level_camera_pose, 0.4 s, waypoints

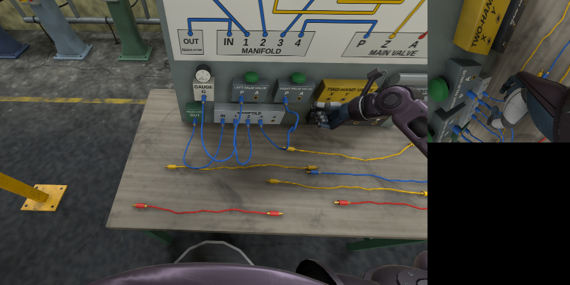R 294 426 405, -85 30 43, 40 90 17, 17, tips 14 19 90, 14 61 91, 5 36 63, -8 33 55, -18 33 50. Base. Head 2 56. Camera 1446, 0 83 56, 100 0 0
R573606351415530543540590517017t500500500i500500500m500500500r500500500l500500500 B500500500 E500500

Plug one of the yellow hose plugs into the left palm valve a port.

R579617348415545526552570550018
